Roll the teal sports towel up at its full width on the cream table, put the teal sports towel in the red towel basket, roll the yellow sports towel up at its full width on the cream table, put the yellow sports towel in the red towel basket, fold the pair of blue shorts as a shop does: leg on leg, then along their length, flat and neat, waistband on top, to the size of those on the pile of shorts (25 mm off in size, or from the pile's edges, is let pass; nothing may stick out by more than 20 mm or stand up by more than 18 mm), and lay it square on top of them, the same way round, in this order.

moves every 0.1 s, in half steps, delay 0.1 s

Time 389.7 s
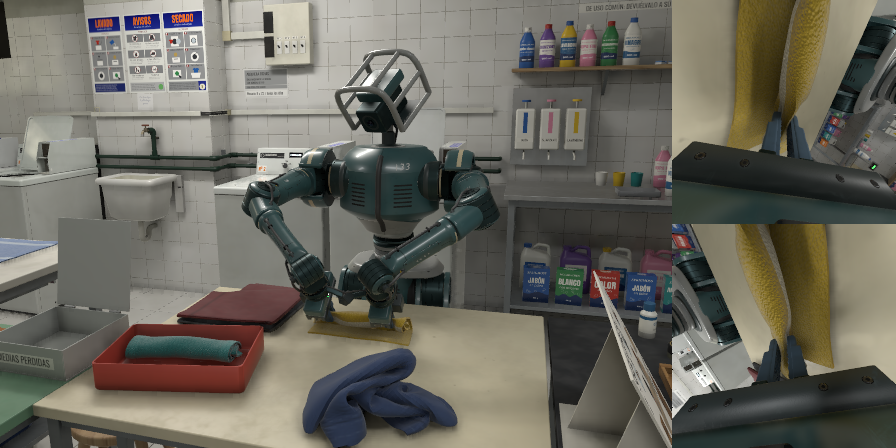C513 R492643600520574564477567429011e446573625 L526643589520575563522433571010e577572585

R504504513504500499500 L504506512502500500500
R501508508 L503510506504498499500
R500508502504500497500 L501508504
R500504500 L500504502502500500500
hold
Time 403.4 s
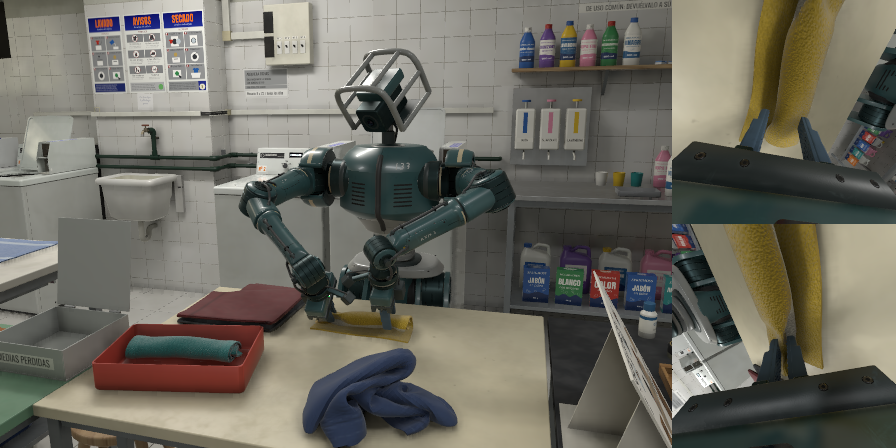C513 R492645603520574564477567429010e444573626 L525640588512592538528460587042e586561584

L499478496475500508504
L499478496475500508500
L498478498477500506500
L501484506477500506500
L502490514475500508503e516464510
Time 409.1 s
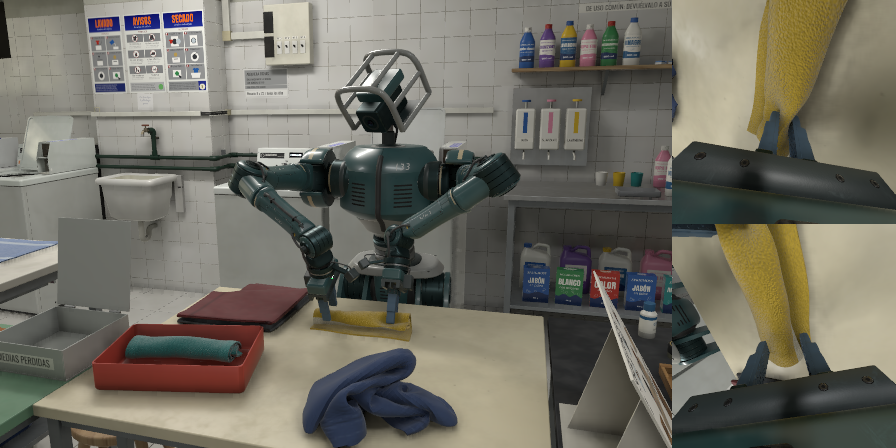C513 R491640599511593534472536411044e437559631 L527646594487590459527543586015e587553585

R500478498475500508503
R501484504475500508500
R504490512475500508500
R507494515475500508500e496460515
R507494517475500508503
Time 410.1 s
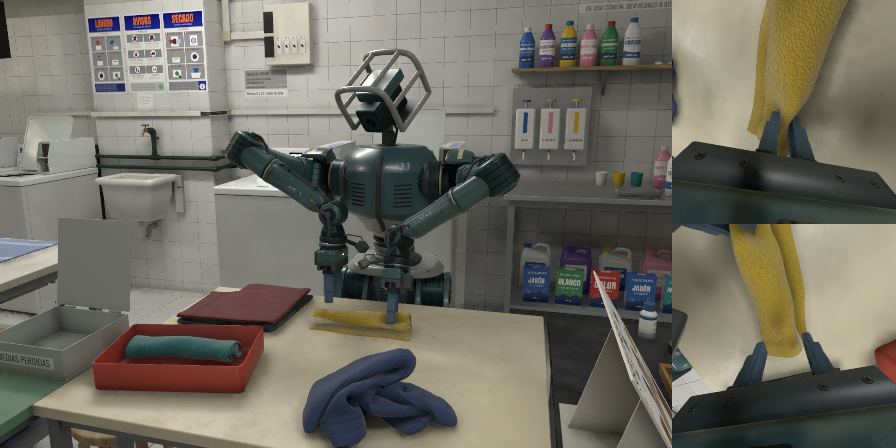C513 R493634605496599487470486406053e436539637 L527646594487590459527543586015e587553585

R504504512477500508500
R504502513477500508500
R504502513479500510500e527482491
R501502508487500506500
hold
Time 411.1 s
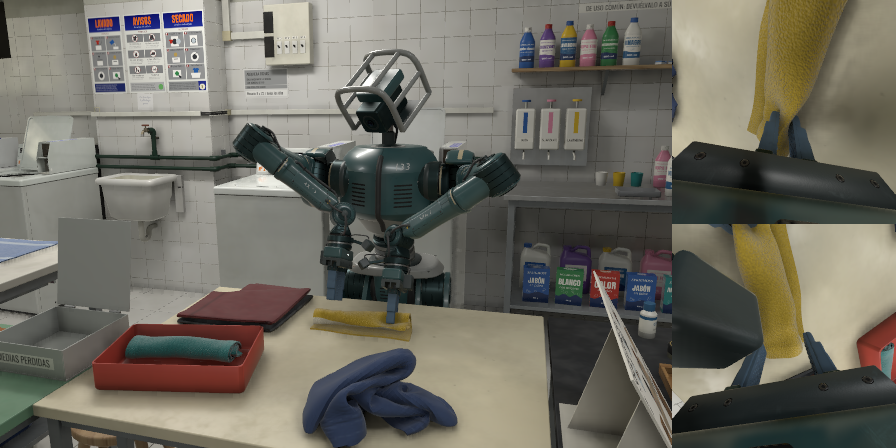C513 R494636606489594467472465411053e441537635 L527646594487590459527543586015e587553585

R494524487
R497530492504500499500
R499534496506500497500
R499534496506500497486e494530491
R498526500e493528493
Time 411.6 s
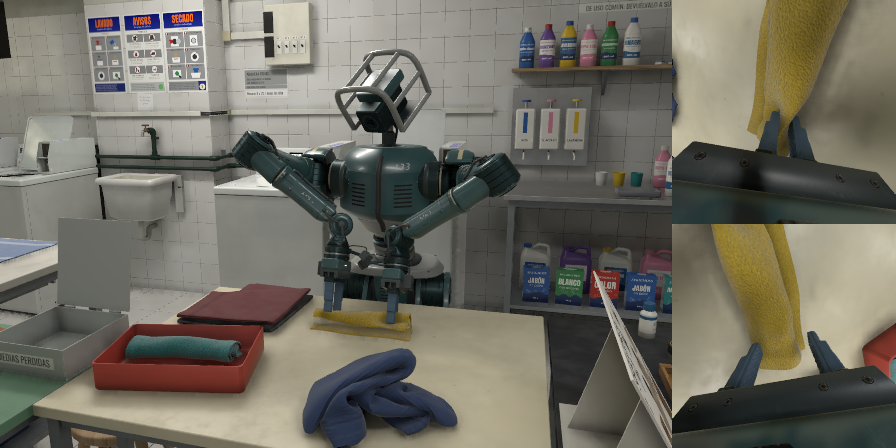C513 R493642603490595470471468410064e441542633 L527646594487590459527543586015e587553585

R498514502500500500473e497516496
R500508502e499508496
R500508502500500502490
R500506500500500502490
R500504500498500500490
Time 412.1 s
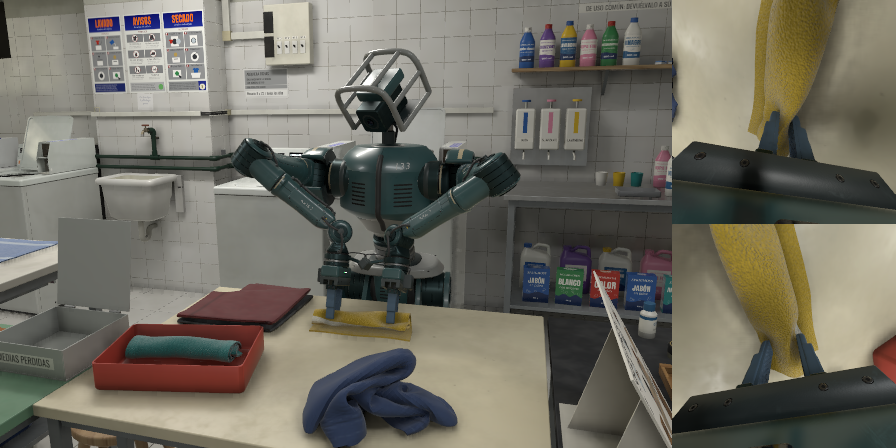C513 R493646603491595471471469409035e440546632 L527646594487590459527543586015e587553585

R500504500496500501490
R498504500498500500490
R498504500500500500490
R498504500500500500490
R500504498500500500492
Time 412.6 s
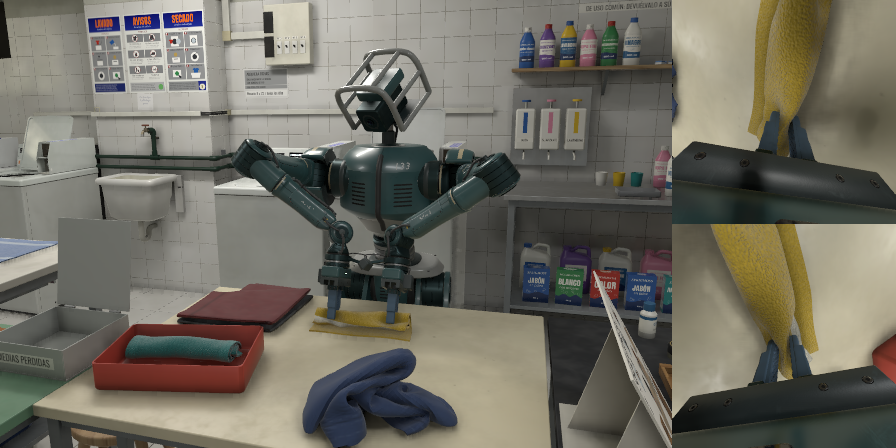C513 R493646604491595469471468410015e440546632 L527646594487590459527543586015e587553585

R500504498500500502492 L502504498
R498504498500500502493
R498504500500500500493
R498506500502500500493
hold
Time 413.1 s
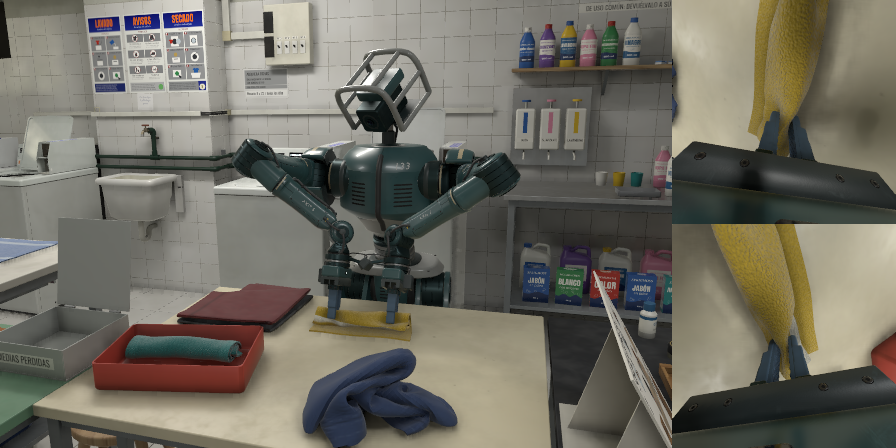C513 R493646603490594469471467410013e440546632 L527646594487590459527543586015e587553585

hold
R498502498506500499500e492506503 L502502498508500497500
R498502498512500496500e485512507 L502500498515500493500
R498500498515500495500e481514507 L502498498519500493500
R498500500515500495500 L502496498519500493500
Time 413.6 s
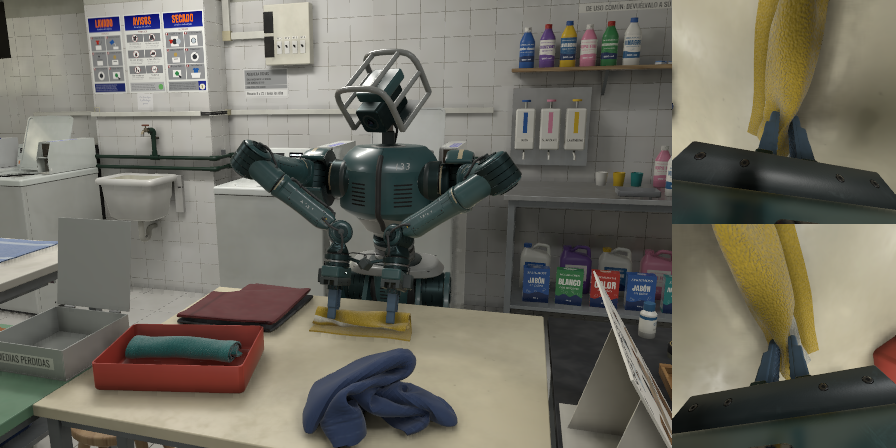C513 R493646603491596472471471409013e439547632 L527646594488592463528538588014e588552586

R498500500519500495500 L501496496521500492500
R500498498523500492500 L501496496525500492500
R500496498525500492500 L501496496529500491500
R500496498525500492500 L499496496529500491500
R500494498523500492500 L499494496529500491500
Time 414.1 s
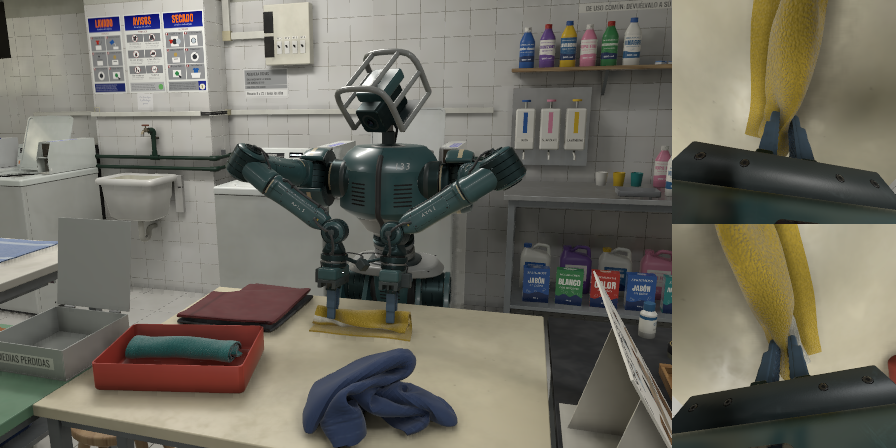C513 R493645603496599489469488405012e436549634 L527645594495598483530518594014e591550586

R498496498525500492500 L499494496529500491500
R498496498525498492500 L499496494529500491500
R499498496527498489500 L501498494531500489500
R499496496527500489500 L499496492531500489500e489520496
R497498496529500491500 L499496492531500489500e483524495
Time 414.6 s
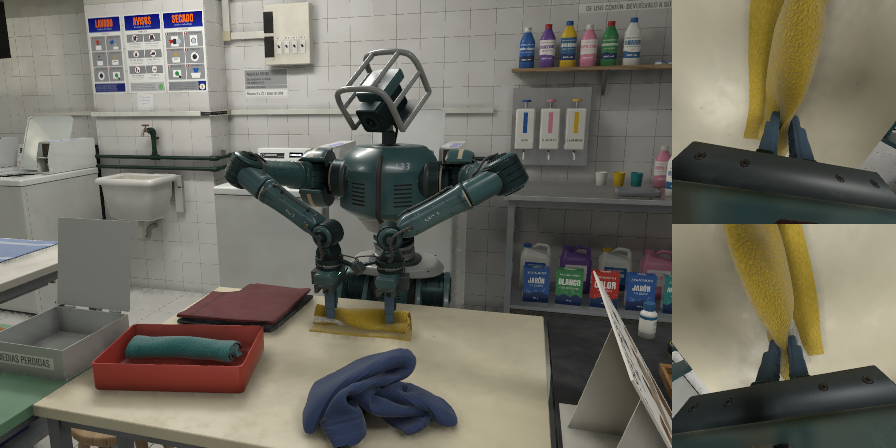C513 R493644602504599513470514406012e434556633 L527643592504599511530488595014e591555585

R497496494529500491500 L499496492531500491500e483526495
R497498494529500491500 L499498492533500490500
R497500492529500491500 L498500490533500489500
R497502492531500491500 L498502490533500489500
R497502492533500489500 L498502488533500489500
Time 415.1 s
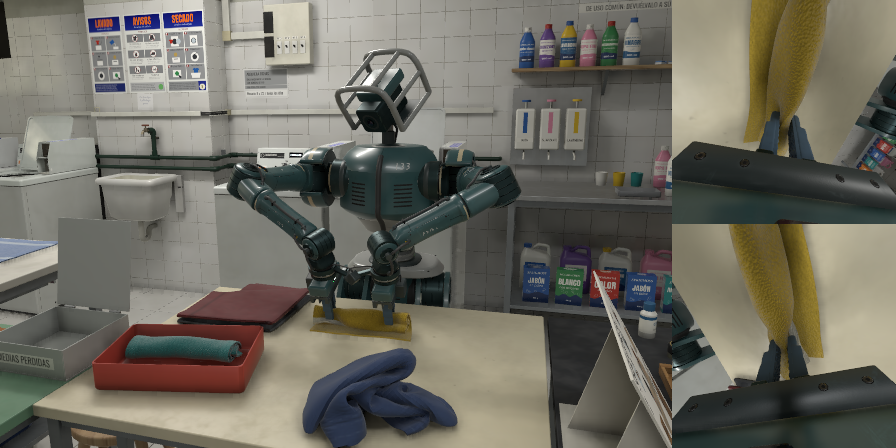C513 R492643600512592538472540413012e438564630 L526642590513591538528460587014e585563584

R497502492531500489500 L498502486531500491500
R494502491527500489500 L498504488527500491500
R496504490523500492500 L498508490523500492500
R497508492521500494500 L498508488521500492500
R497508492519500495500 L498510488519500493500
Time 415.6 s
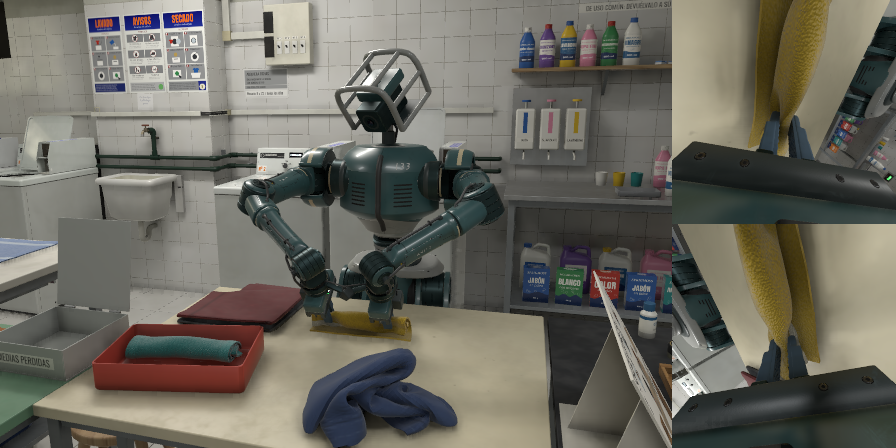C513 R491644598519579558476561425011e444572626 L525643587518579558525439575014e578571584

R497504494512500496500 L499508494512500496500
L502506498
hold
hold
R498498502502500500510e502492498
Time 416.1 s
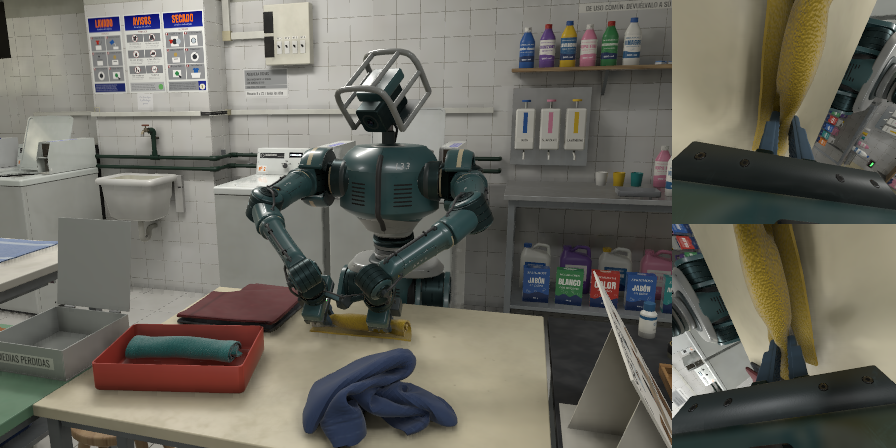C513 R491644597521573565478568430011e448577625 L524643586520573566523431569014e573575585

R499494504500500502519
R498494500494500503500
R497496494487500504506
R498496490481500505500
R498494486477500508505
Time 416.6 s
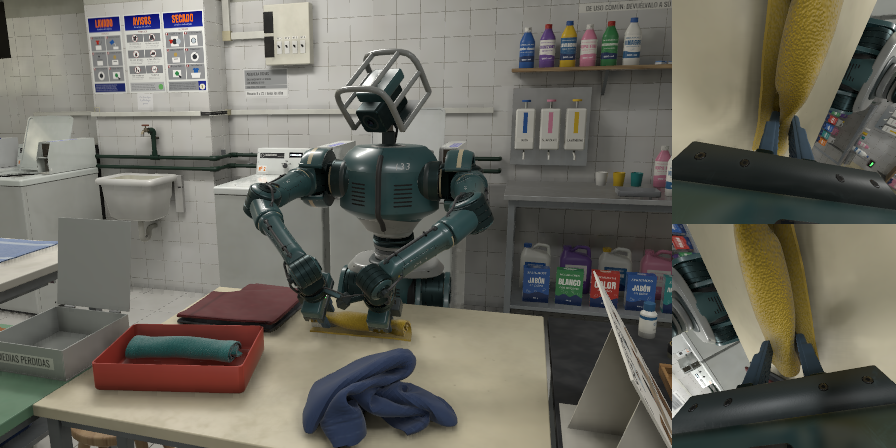C513 R490644597519576562477565428035e446573625 L524643586520573566523431569014e573575585

R495496485477500508500
R495494483477500508500
R496490488477500508500
R499482494475500508504
R500480498475500508500e478454516
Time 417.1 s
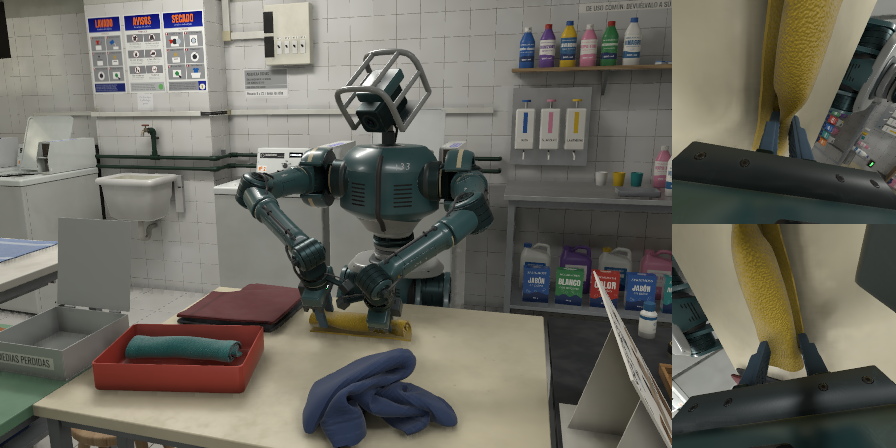C513 R490642594514589544473547416040e441566628 L524644586520573566523431569014e573575585

R499478496475500508500 Le494492499
R499478496475500510500
R500478498475500508503
R503486506475500508500
R504492512475500508500
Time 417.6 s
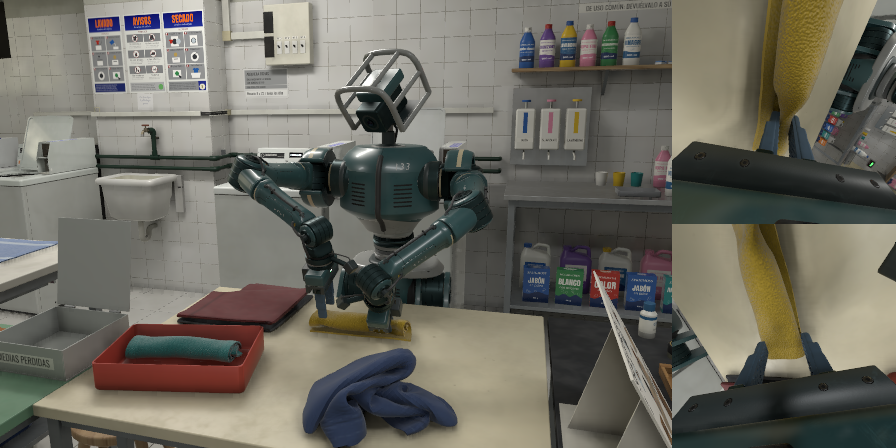C513 R489636593507597523470524407047e436555632 L524644586520573566523431569014e573574585

R507494515473500509500
R505494515475500508503
R505494515475500510500
R505494515475502510500
R507496515475500508500e508466509
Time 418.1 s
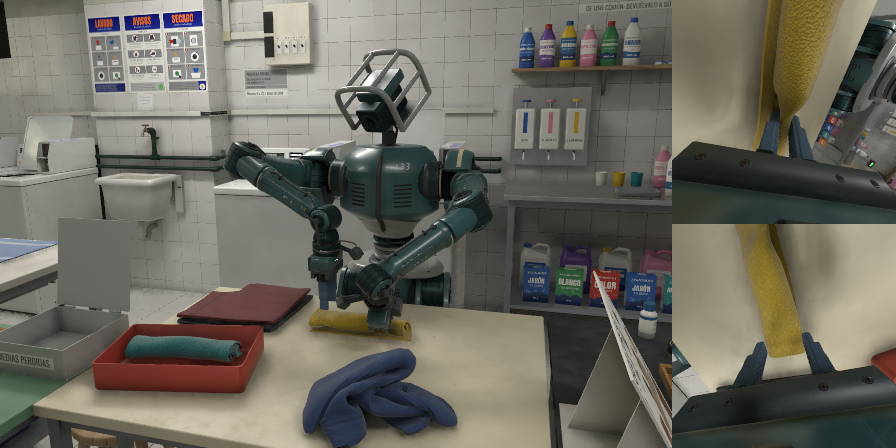C513 R490634597499600499470499405050e434547636 L524644586520573566523431569014e573574585

R507500515477500508500
R507502515477500508500
R505500515477500508504
R505500515479500508500
R504500513479500508500
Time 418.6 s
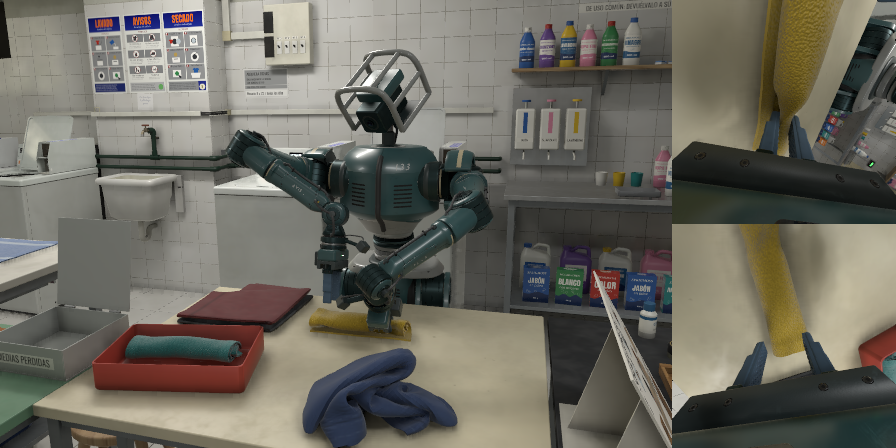C513 R492634602492597475471474408054e437539637 L524643586520573566523431569014e573574585

R503502508
hold
hold
R500500500500500500500
hold
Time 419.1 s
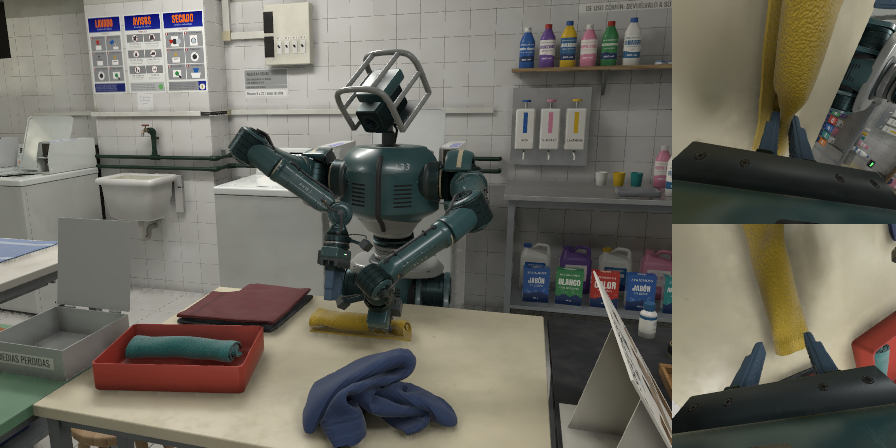C513 R493634603490594468471467410054e438539636 L524644586520573566523431569014e573574585

hold
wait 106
R499516494492500503506
R498532486487500506512
R497540484485500507500
R499534484485500507500
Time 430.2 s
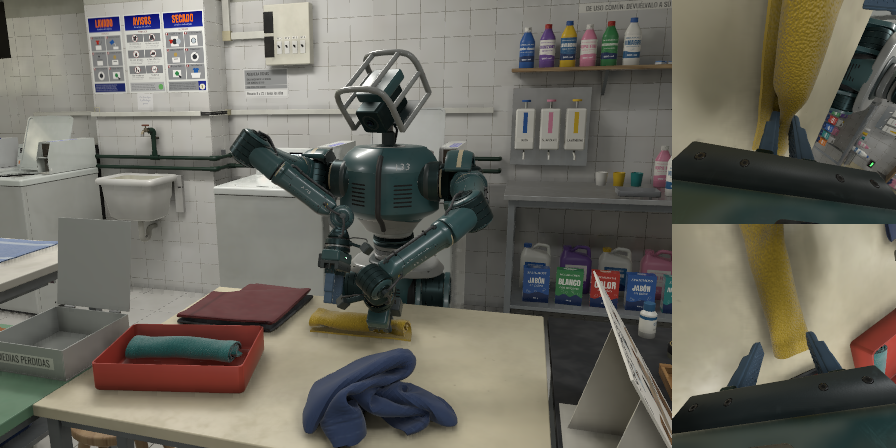C513 R493638601488592462472460412066e440542633 L525644586520573566523431569014e573574585

R498528490
R499522496
R498518498e505508493
R500518498502500498479
R499514494506500497500
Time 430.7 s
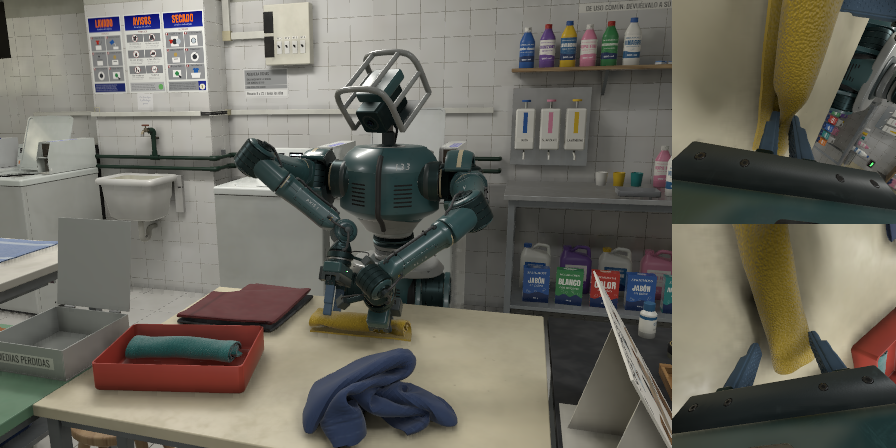C513 R492644600486589458473455415066e442546631 L524643586520573566523431569014e573574585

R496512490508500497470e488520502
R496510488502500500500
R496508490496500503490
R497504494494500503490
R500502498498500500490
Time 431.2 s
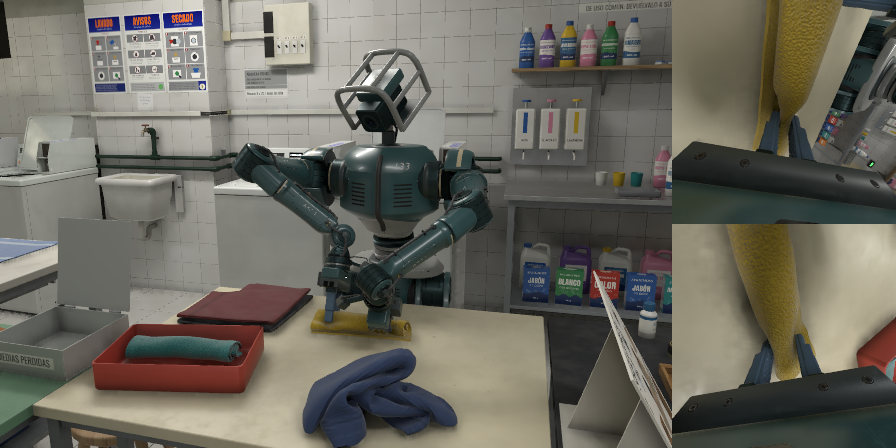C513 R492647598486590459473456414033e441549630 L524643586520573566523431569014e573574585

R500502502500500500490
R500502502500500500490
R500504502500500500490
R500504502500500500491
R498502500500500500492
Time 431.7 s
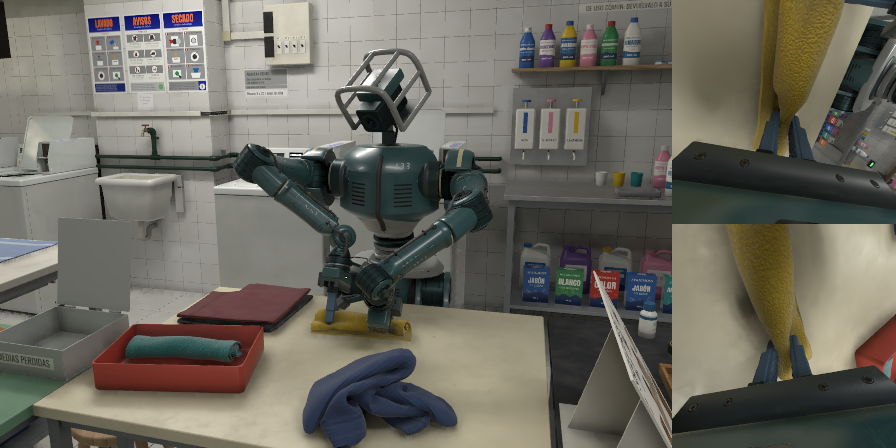C513 R492647598486590458473456414017e441549630 L524643586520573566523431569014e573574585

R500502500502500500492
R500504500502500500492
R500504500500500500493
hold
hold
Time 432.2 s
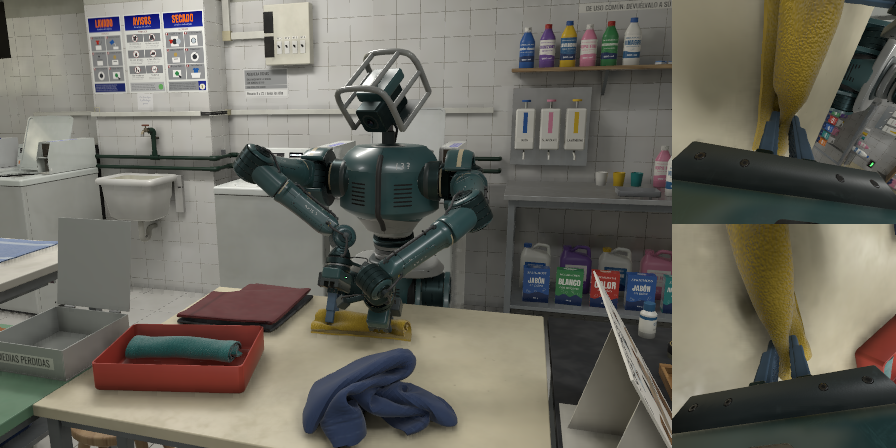C513 R492647598486590458473456415015e441549630 L524643586520573566523431569014e573574585

L502502500497500496510
L504500499495500497516
L504500497490500500500
L501498494485500505507
L496496490479500506500
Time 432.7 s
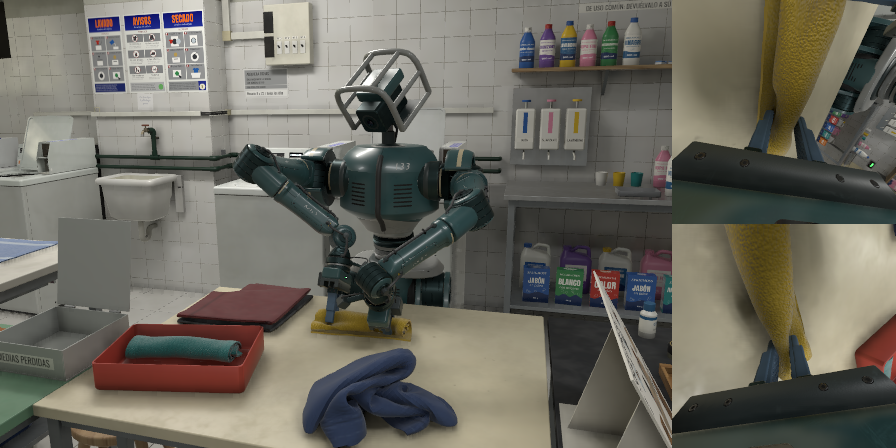C513 R492647598486590458473456415015e441550630 L525643586521574564522433571030e574573585

L496496487477500506504
L493496485477500508500
L495494485477500508500
L496488488475500508500
L497482492475500508504
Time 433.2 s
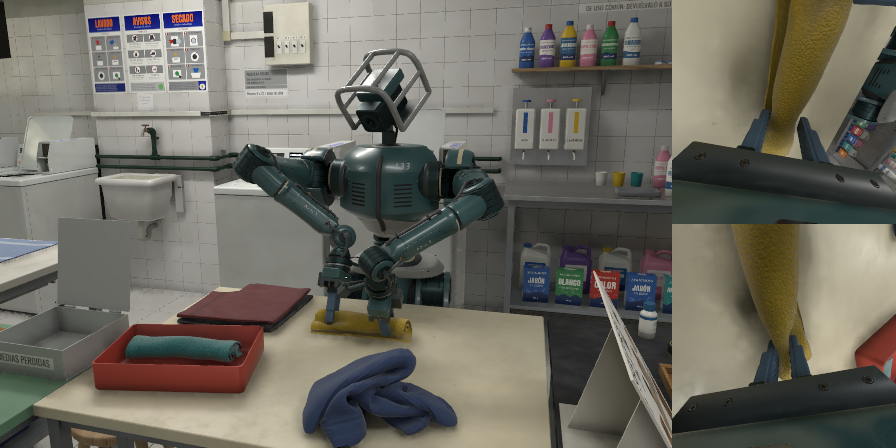C513 R492647598486590458473456415015e441549630 L524642583516586548526450583040e579566584

L497480496475500508500
L499478496475500508500e525456504
L499478496475500508500
L500478498473500509504
L501486506473500509500
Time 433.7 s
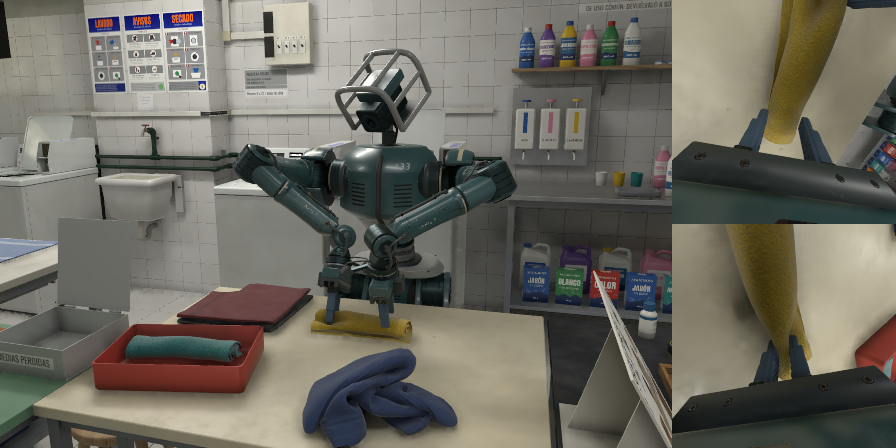C513 R492647598486590458473455415015e441550630 L524637581509596526528472592044e586556585

L502490512475500508500
L505494515475500508500
L505494515475500508500
L505494517475500508500
L505492517475500508504e506466511
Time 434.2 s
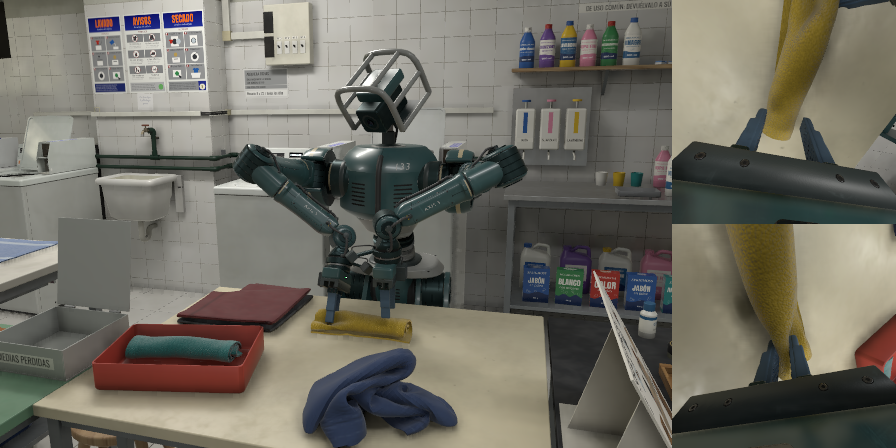C513 R492647598486590458473456415015e441550630 L525634584502600503530497595048e592548587

L505496515475500508500e502466512
L505500515477500506504
L505502515479500506500
L503500516477500508500
L504500513477500508500
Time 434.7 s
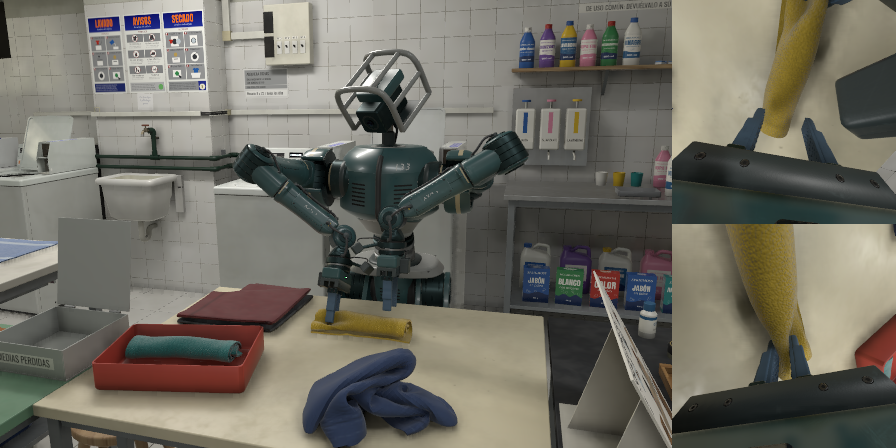C513 R492647598486590458473455415015e441550630 L526634588495598481529520594053e592541589

L504502513479500506500
L504502510486500502500
L501500504
L500500500500500500500
hold
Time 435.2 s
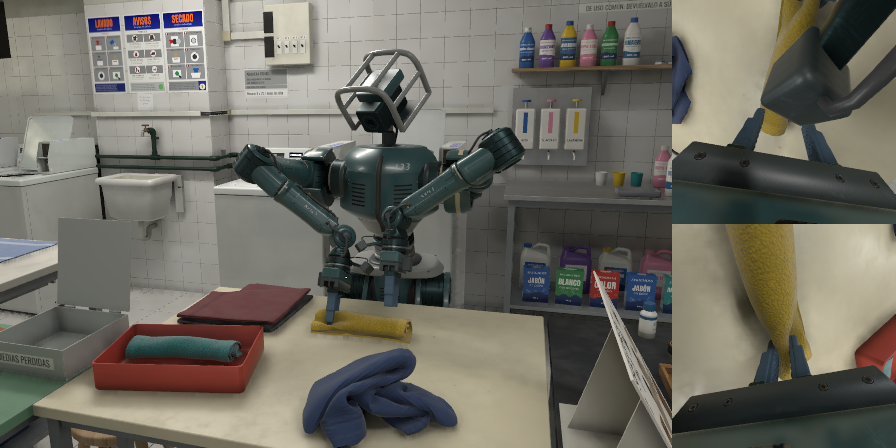C513 R492647598486590458473455415015e441550630 L527634591491594467528535590053e590539590

R500504500502500500510 L500500498500500500503
R498502500
R498500498502500500511 L497500496498502502504
L497500496497502505500
R500498498500500500522 L499504496496502503504
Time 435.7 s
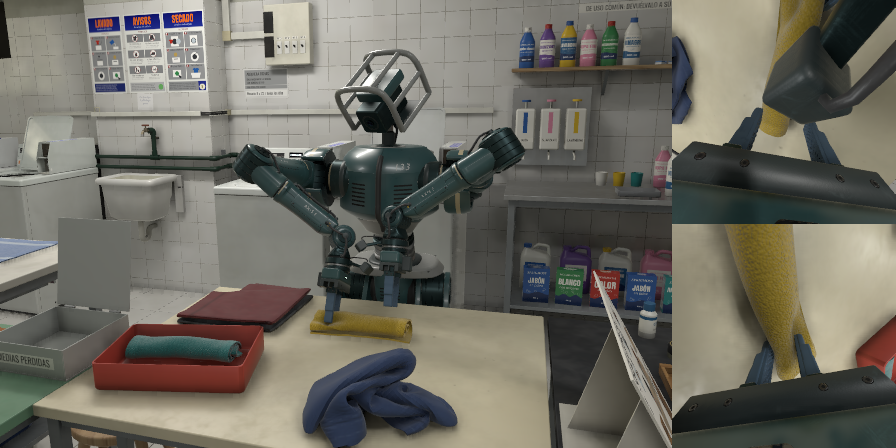C513 R492647598486590459473456414034e441550630 L526634591490594466528535589058e591539590

R500492500 L499518494494500503500
R503486506500500500523 L496530490492500503504
R504480512 L496536488490500504500e489538486
R507478515 L496532488490500502500e497546484
R504486510 L499520492e502534489
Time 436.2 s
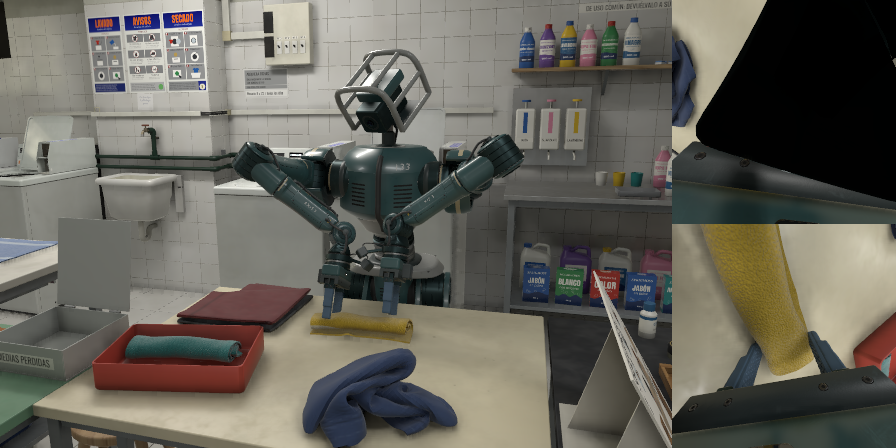C513 R492644599486590459473456414066e441548631 L526639589487591461528541587066e589544588

L500508498
R500500500
hold
L500500500
hold
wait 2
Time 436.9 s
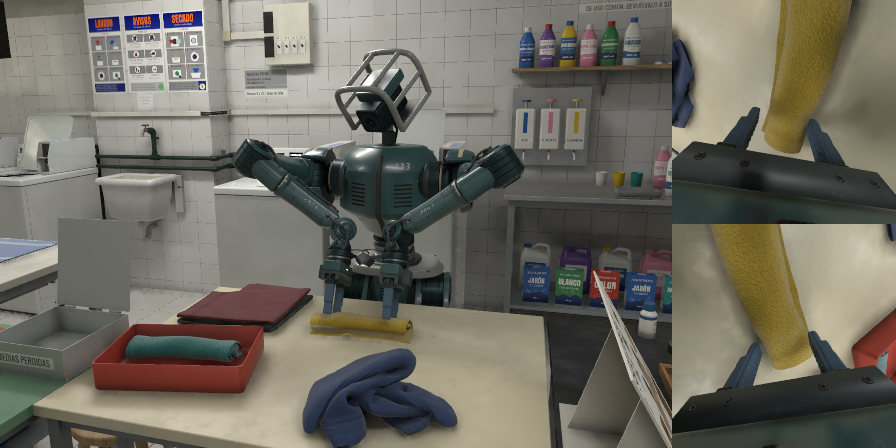C513 R492643600486590459473457414066e441546631 L525641588486590459527543586066e590549586

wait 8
R502486502504500497496 L501488504504500499496
R503470504508500497492 L501476506506500499492
R503462506508500497500 L503468508508500497500
R503468504510500496488 L503472506510500496488
R499480494515500493500 L500482498515500493500
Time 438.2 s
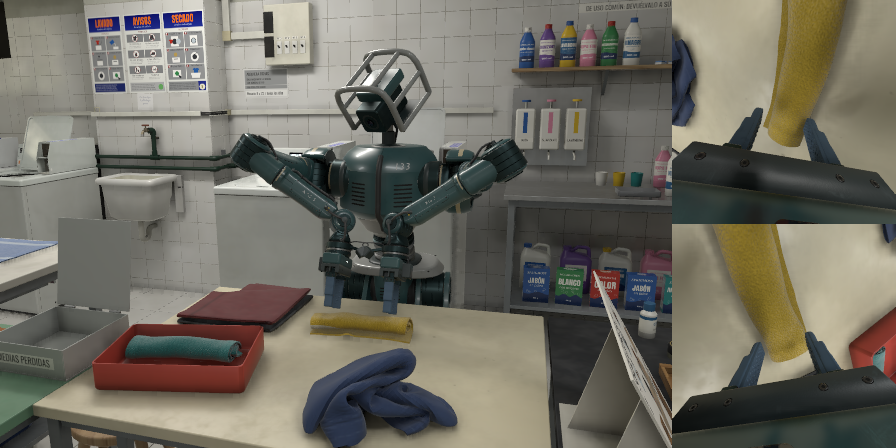C513 R493637601488592463472461412054e439543634 L526637589488592463528539588054e591545587

R495492483521500492483 L496494490521500492483
R492500479525500492500 L496500487525500492500
R494502479525500490483e494510501 L496500487525500494483
R492500479525500490500 L496500487525500494500
R492500479523500492487 L496502488525500494487
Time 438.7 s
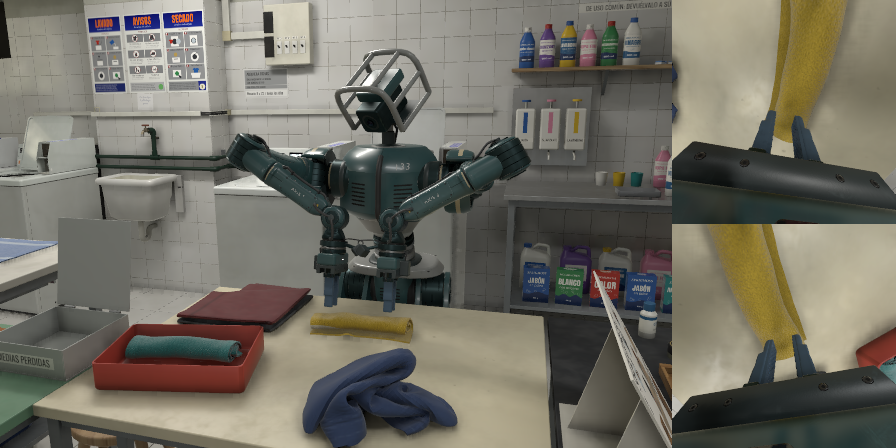C513 R492635597494598482470481407020e436543636 L525635587494598482530519593020e594544588

R493512481523500492500 L496512487523500492500
R495524483523500492488 L498524486523500492488
R495528485523500492500 L498530488523500492500
R496530487521500492500 L496530490521500492500e483526493
R497534494513500496500 L497532496
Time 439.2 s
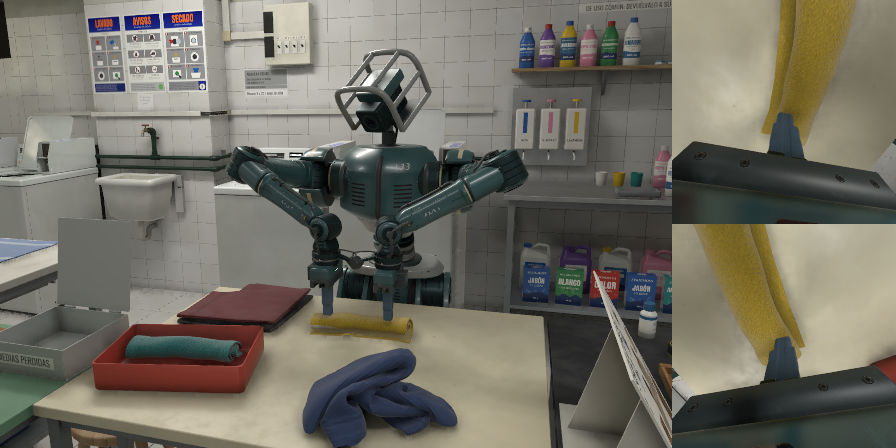C513 R490640592501600503469503405000e436551633 L524640584501600503530497595000e592551586

R501536506 L501534504
R505524517498500500500e502502498 L507522515
R508510525 L508508523
R509500527496500501500 L508502525496500501500
R509500529496500501500 L508502525
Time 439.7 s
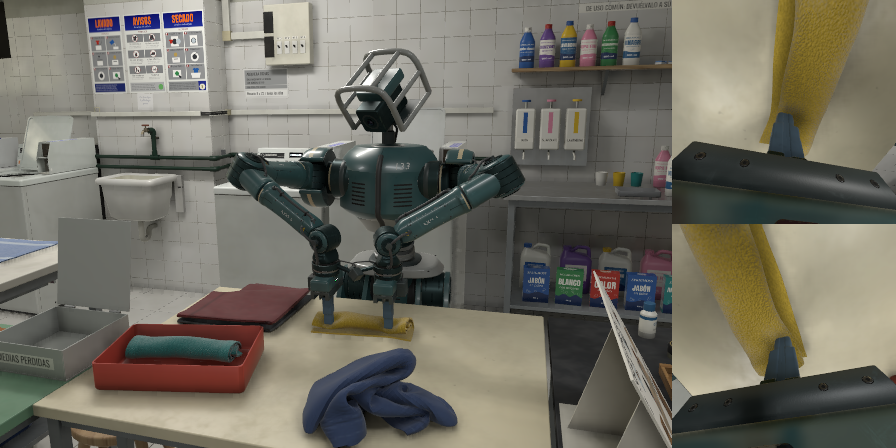C513 R491646595502600506469506405000e436555632 L525645586502600506530494595000e590554585

R509500527496500503500 L508500523496500503500
R509500527 L508500525
R511500527498500500500 L508500525498500500500
R511500529496500501500 L508500525498500500500
R509500529 L506500523496500501500
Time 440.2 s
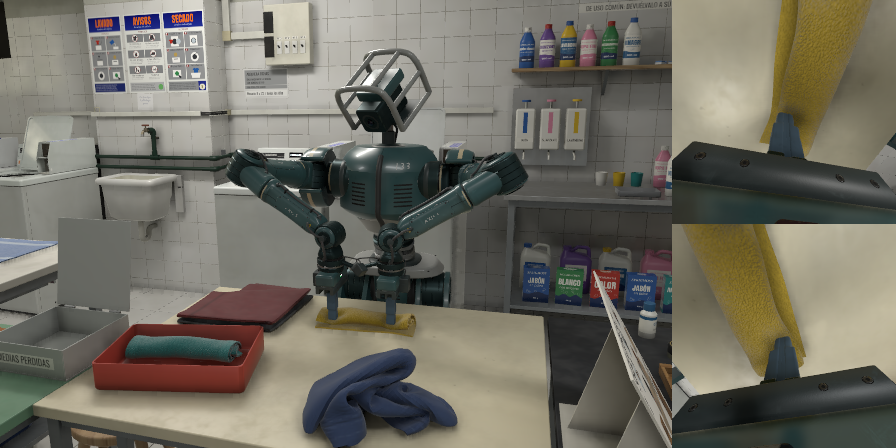C513 R493646602501600503469503405000e435552633 L527645593501600503530497595000e592553586

R509500529498500500500 L508502525
R509500527498500500500e504486501 L508502525498500500500
R508498525498500500510 L508498523498500500510e500490502
R507486515500500500506 L504488512500500500506e501484504
R503474504504500499507 L498476502504500499505
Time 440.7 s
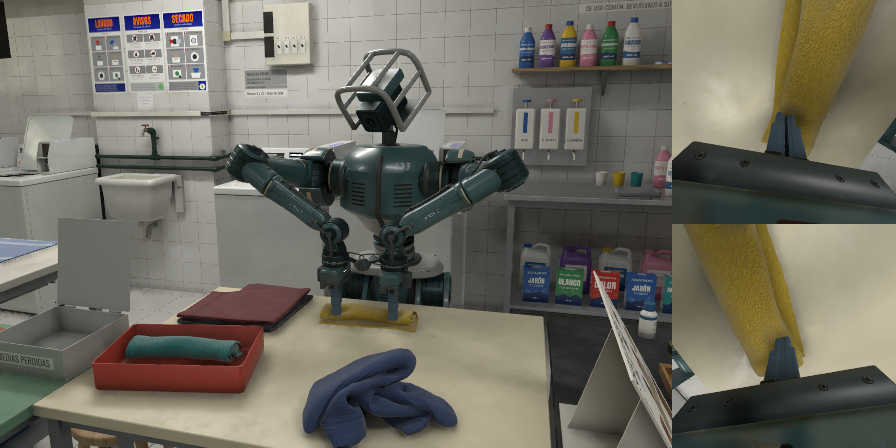C513 R495645609501600501469501405002e436549633 L529644599500600500531500595006e592551586

R499466496508500499500 L497470496508500499500
R499468492508500497500 L497468492508500499500
R494480479508500497500 L494480479508500497500
R488492465508500497500 L490492465508500497500
R485500458508500497500 L487500458508500497500
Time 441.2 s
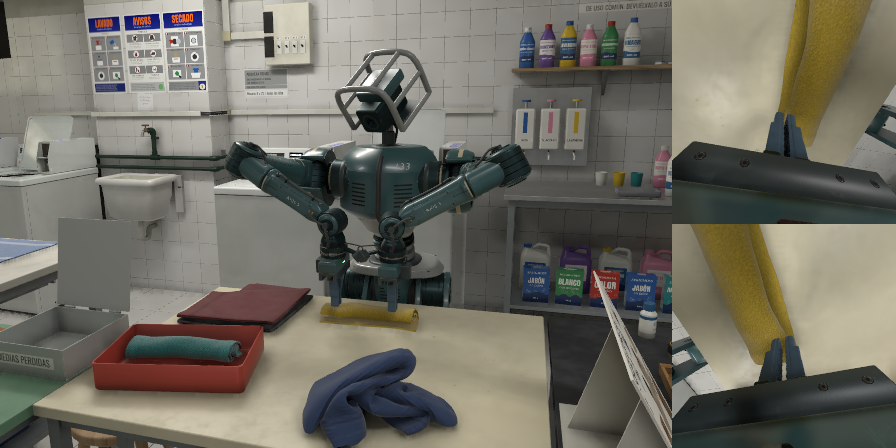C513 R495638606502600506469507405004e434548635 L528638596502600506530493595004e594548587

R485500458508500497500 L487500458508500499500
R485500458508500497500 L487500458508500499500
R488500462508500499500e511510490 L487500460506500499500
R492500475 L491500473504500497500
hold
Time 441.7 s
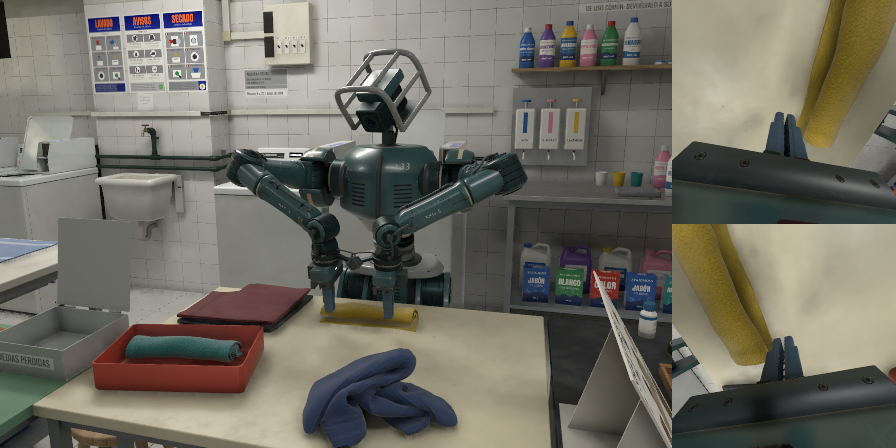C513 R491638596504599514469514406004e435552633 L524638585504599513530486594004e591553586

hold
hold
R508516513502500498500 L501516518502500500500e492502499
R516534524506500497495 L502532536506500499495e489510498
R519542531508498497500 L502540546510500496500
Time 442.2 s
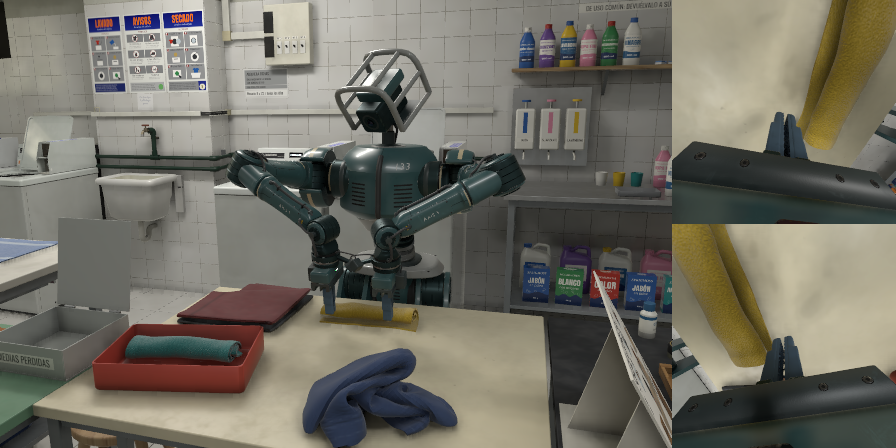C513 R492640597505599515470516406004e436553633 L525640587505599515530485594004e590553585

R519538531508498497500 L501538544510500496500
R515526528506500499500 L504526536
R510514523 L504512526
R507506519 L506506521
R507506519 L507506519
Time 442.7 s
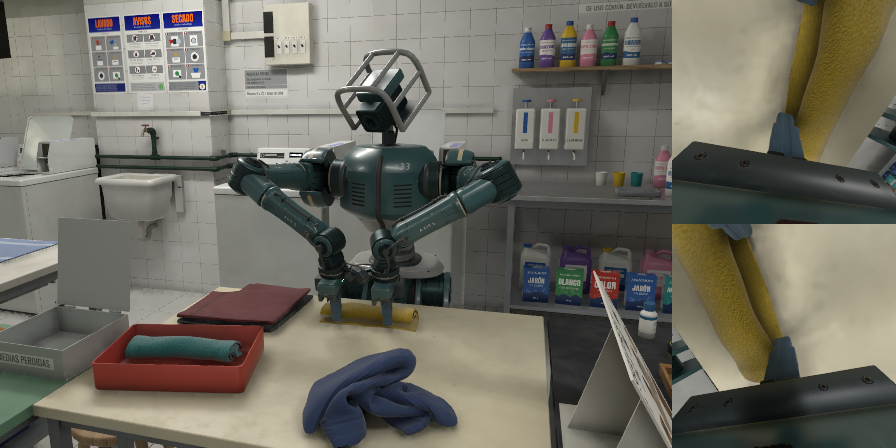C513 R496647604506598519470520407000e437558631 L525647596506598519530480593000e588557585

R504508513 L507508515
R501510508 L503510508
R501508504 L500508502
R500504502 L500504500
hold
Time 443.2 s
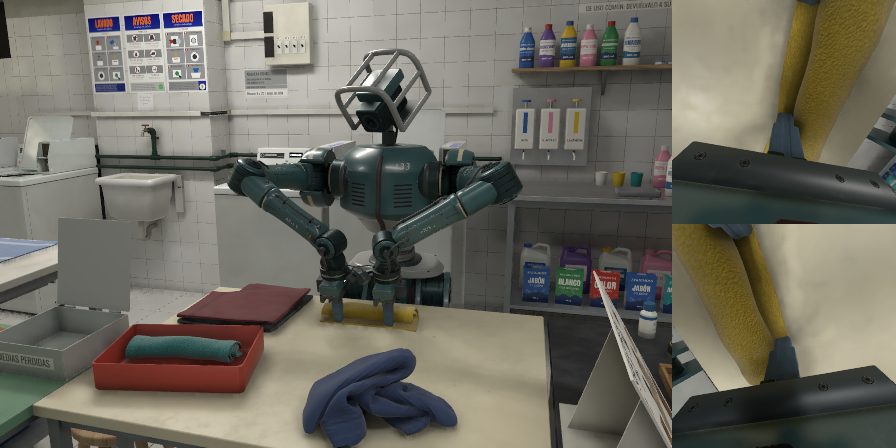C513 R497649607506598519470520407000e436558631 L526648599506598519530480593000e589558585

hold
R499500496502500500511 L500504498502500500511
R499500494504500499519 L497504494504500499519
R496500488 L496502490
R493502485500500500517 L497504484500500500519
R493500483e506496497 L497506482
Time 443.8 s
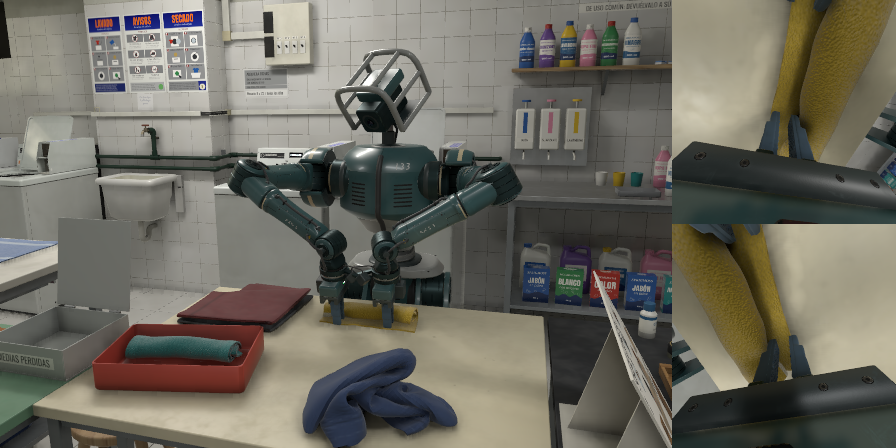C513 R497649606507598521470522407019e437559631 L526648598506598521530478593018e588558585

R495500483498500500512 L497506480498500500513
R495500481496500501500 L494506479496500501500
R493500483494500501513 L493506473494500501515e494494501
R493498483492500503500 L491506473494500503500
R493500481492500503514 L493506473494500503515
